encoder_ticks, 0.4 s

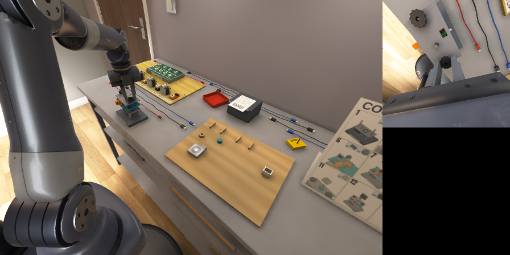R joints -35 34 76 0 70 -29, 457 277 128, 0 1 -100, 90 -44 0, 23. Torso joints 438. Base. Camera 99 -297 522, 60 44 -67, 58 -81 0
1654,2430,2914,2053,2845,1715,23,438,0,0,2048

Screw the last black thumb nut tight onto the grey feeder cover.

1652,2433,2911,2049,2849,2251,14,438,0,0,2048
